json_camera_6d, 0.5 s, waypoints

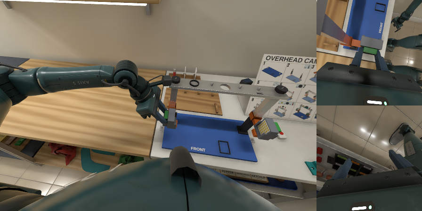R 367 612 658, 1 66 75, -84 41 -35, 110. L 21 37 480, 51 58 64, -16 79 -59, 35. Base. Head 9 49. Camera 1328, 0 -66 -75
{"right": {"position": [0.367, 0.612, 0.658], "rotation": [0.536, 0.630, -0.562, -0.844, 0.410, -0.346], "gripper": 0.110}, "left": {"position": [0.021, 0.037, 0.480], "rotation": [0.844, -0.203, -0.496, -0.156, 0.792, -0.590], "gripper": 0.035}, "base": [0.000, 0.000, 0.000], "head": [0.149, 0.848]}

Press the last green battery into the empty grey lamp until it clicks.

{"right": {"position": [0.367, 0.612, 0.658], "rotation": [0.535, 0.630, -0.563, -0.845, 0.408, -0.346], "gripper": 0.110}, "left": {"position": [0.021, 0.035, 0.484], "rotation": [0.853, -0.222, -0.473, -0.153, 0.759, -0.633], "gripper": 0.000}, "base": [0.000, 0.000, 0.000], "head": [0.151, 0.848]}
